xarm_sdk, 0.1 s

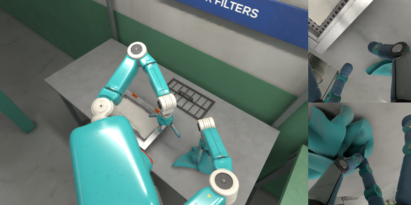R 486 -8 64, 12 -30 -95, 20 -92 32, 0, tips 0 -4 125, 75 0 122, 0 5 127, -75 0 122. L 308 180 150, -1 0 -100, 87 49 -1, 36, tips 0 25 123, 96 0 108, 0 -24 123, -94 0 111. Base. Camera 69 -265 1030, 23 56 -80, 93 -37 0
right.set_servo_cartesian([485.9, -7.7, 64.0, 161.2, -3.0, 13.5])
right.set_gripper_position(0)
right.move_thumb(0.0, -3.5, 124.8)
right.move_index(75.4, 0.0, 122.1)
right.move_middle(0.0, 5.0, 127.4)
right.move_ring(-75.2, 0.0, 122.2)
left.set_servo_cartesian([307.7, 180.0, 150.2, -179.7, -0.1, 119.1])
left.set_gripper_position(243)
left.move_thumb(0.0, 25.0, 123.0)
left.move_index(96.2, 0.0, 108.4)
left.move_middle(0.0, -24.5, 123.3)
left.move_ring(-93.6, 0.0, 110.9)
base.move(0.0, 0.0, 0.0)

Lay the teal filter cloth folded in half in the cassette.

right.set_servo_cartesian([485.0, -14.2, 80.4, 163.7, -2.9, 12.9])
right.set_gripper_position(3)
right.move_thumb(0.0, 12.2, 115.7)
right.move_index(75.2, 0.0, 122.2)
right.move_middle(0.0, -19.4, 113.8)
right.move_ring(-75.4, 0.0, 121.7)
left.set_servo_cartesian([307.6, 180.2, 150.1, -179.7, -0.1, 119.1])
left.move_thumb(0.0, 24.7, 123.1)
left.move_index(96.2, 0.0, 108.8)
left.move_middle(0.0, -23.9, 123.3)
left.move_ring(-96.7, 0.0, 107.9)
